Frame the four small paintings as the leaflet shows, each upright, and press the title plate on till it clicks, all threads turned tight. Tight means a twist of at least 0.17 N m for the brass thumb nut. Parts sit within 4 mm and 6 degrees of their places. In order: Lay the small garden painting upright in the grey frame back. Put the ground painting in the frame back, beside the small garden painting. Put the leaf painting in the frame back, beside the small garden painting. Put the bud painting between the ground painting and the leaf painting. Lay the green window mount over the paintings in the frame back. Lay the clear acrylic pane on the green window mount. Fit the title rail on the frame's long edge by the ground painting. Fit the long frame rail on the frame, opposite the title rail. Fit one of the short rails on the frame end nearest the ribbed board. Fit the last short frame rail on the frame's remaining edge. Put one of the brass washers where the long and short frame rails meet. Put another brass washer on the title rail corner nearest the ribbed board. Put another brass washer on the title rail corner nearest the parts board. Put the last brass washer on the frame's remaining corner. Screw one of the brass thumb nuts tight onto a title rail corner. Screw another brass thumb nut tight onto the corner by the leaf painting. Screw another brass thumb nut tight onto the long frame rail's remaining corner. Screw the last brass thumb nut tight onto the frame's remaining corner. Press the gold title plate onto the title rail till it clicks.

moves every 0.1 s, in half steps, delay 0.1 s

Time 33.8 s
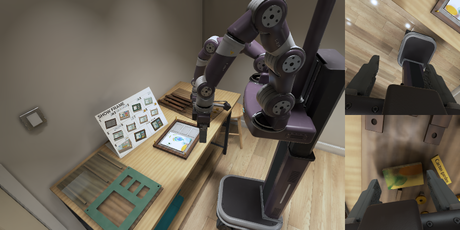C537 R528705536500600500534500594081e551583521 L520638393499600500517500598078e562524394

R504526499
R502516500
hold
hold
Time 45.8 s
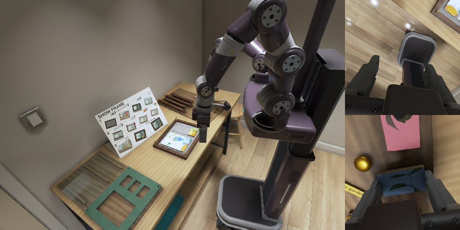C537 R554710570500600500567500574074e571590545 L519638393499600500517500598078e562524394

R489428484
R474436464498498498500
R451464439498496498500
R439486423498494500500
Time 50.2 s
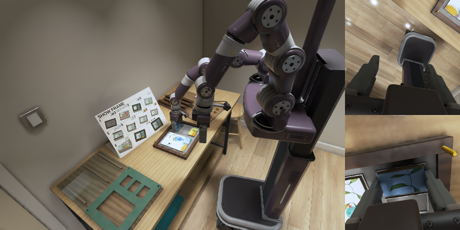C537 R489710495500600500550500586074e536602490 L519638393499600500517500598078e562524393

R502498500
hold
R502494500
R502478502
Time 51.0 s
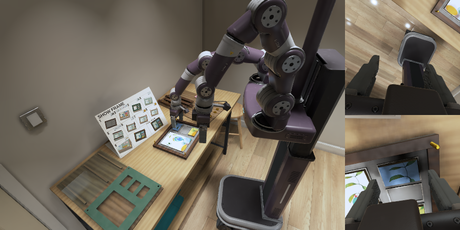C537 R490700497500600500554500584085e537593491 L519638393499600500517500598078e562524394

R543480578500542500500
R547494588500546498500
R547498590500548498500
R547498588500548500500
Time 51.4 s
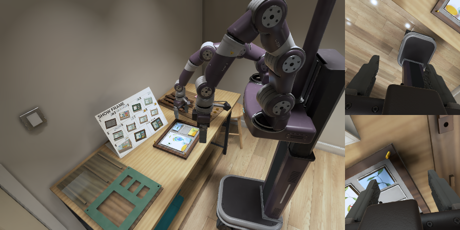C537 R499696513500600500577500563085e540584500 L519638393499600500517500598078e562524393

R549500587500548500500
R549498587502548498500
R549498585502546498500
R547500586500546500500
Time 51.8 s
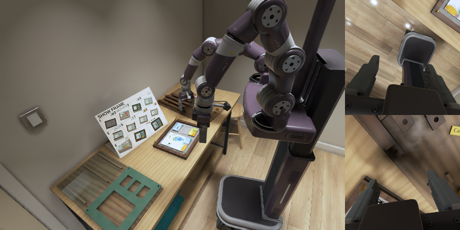C537 R509696532500600500595500531085e546582513 L519638393499600500517500598078e562524393

R547500588500548500500
R549498587502548500500
R549498585502548500500
R547498586502546500500
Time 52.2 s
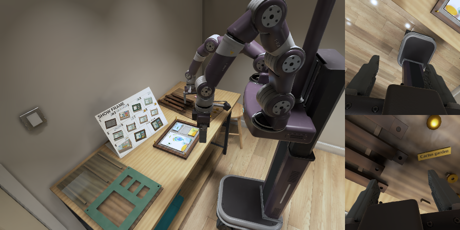C537 R520696551500600499600500495085e552582525 L519638393499600500517500598078e562524393

R547498586500546498500
R547498586500548498500
R547498586502548500500
R544498582502544500500
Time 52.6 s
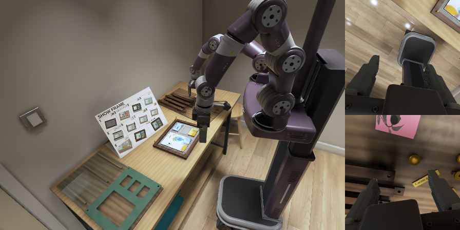C537 R530696570500600499591499459085e560584537 L519638393499600500517500598078e562524393

R541500576502542500500
R537502565502536500500
R529504552502528500500
R518510534502518500500
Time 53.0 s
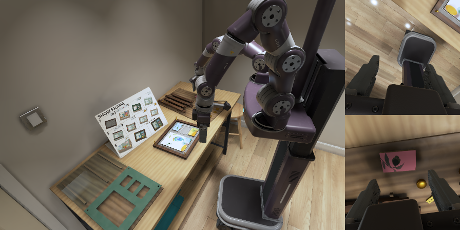C537 R539696586500600499575499434085e567589545 L520638393499600500517500598078e562524393

R511514516502510500500 L502500498
R505508505
hold
hold
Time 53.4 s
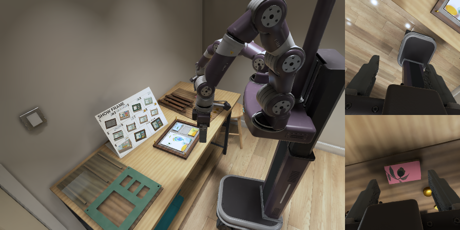C537 R541699589500600500571499429085e569594547 L520638394499600500517500598078e562524394

hold
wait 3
R499498496
hold
hold
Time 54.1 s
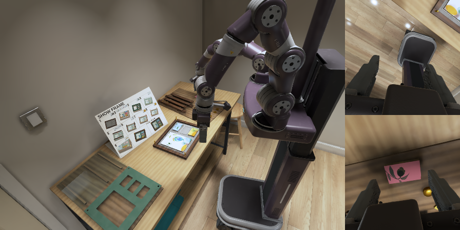C537 R541699589500600500571500429085e569593547 L520638393499600500517500598078e562524394

hold
R499514494500502500503
R496532490
R497542492
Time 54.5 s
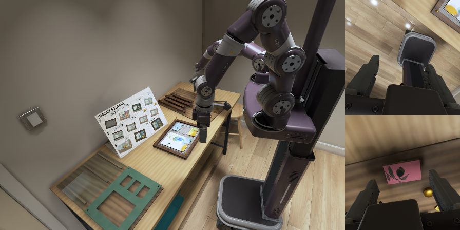C537 R540701588500600500570499429088e569595547 L520638393499600500517500598078e562524394

R497542496
R500534498
R502522498
R504510497
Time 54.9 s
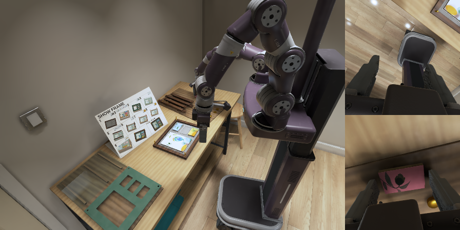C537 R539710588501600499570499429088e568604547 L520638394499600500517500598078e562524394

hold
hold
R500498498500500502481
hold
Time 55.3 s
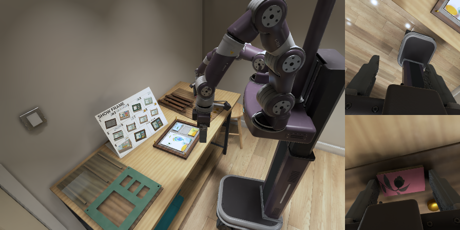C537 R540711588500600500570500429088e568605547 L520638393499600500517500598078e562524394

hold
hold
R502494498
R502476498500500500492
R499454496
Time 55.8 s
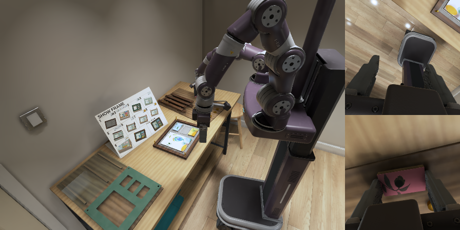C537 R540711588500600500570500429074e568605547 L520638393499600500517500598078e562524394

R497432484500492498500
R490424465500482498500
R480448438500470500500
R472478413500458500500
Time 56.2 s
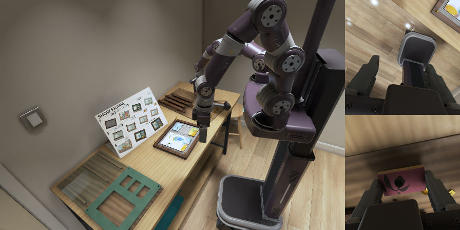C537 R538698585500600501575501433074e567591545 L520638394499600500517500598078e562524394

R468494404498452498500
R468498404498452498500
R468498404498452500500
R468498404498452500500e462478454 Le502500500
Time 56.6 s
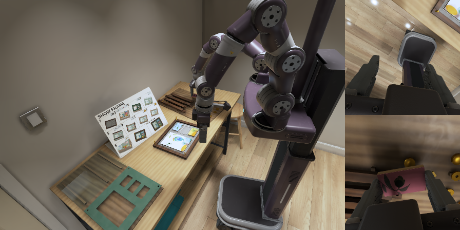C537 R531696565500600500593500462074e560582535 L519638393499600500517500598078e562524394

R468498404500452500500
R468498404500452500500
R468498404498452500500
R468500404498450500500
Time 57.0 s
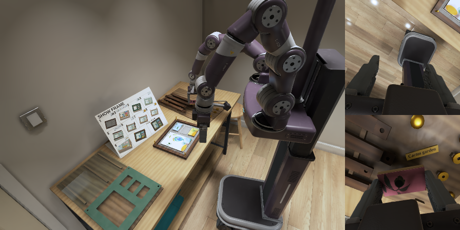C537 R524695545500600501600500498074e553578524 L520638393499600500517500598078e562524394

R468500404498450500500
R468498406498452500500
R468498406498452500500
R468498404498452500500
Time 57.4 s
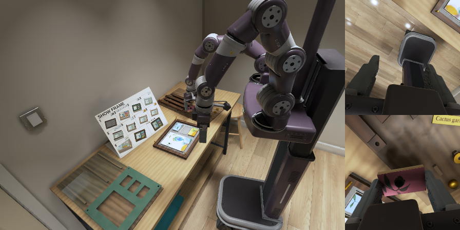C537 R516696524500600500594500535074e546577511 L519638393499600500517500598078e562524394

R468500404500452500500
R468500404500450500500
R469498408498452500500
R472502413498456500500
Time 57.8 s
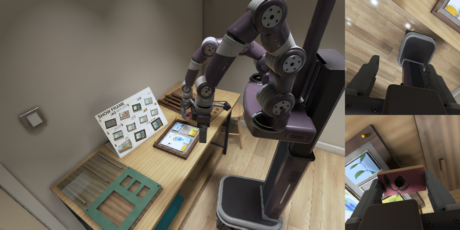C537 R508696504501600501574499567074e542577496 L519638393499600500517500598078e562524394

R478514429498464500500
R483526446498472500500
R491530469498484502500
R496526488498494502500
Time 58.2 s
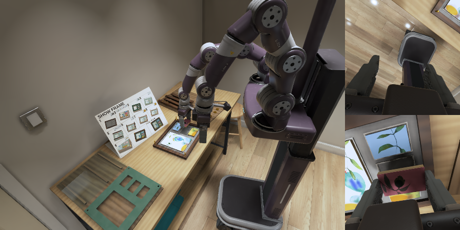C537 R503699488501600500553499585074e539582486 L519638393499600500517500598078e562524394

R502514498
hold
hold
hold
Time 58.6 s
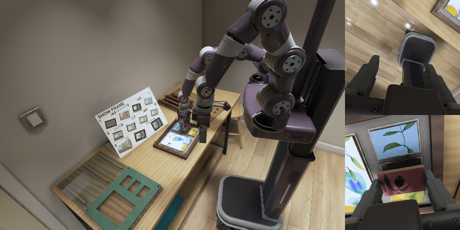C537 R502703487500600500551500586074e539585485 L519638393499600500517500598078e562524394

hold
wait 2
R502500502
hold
hold
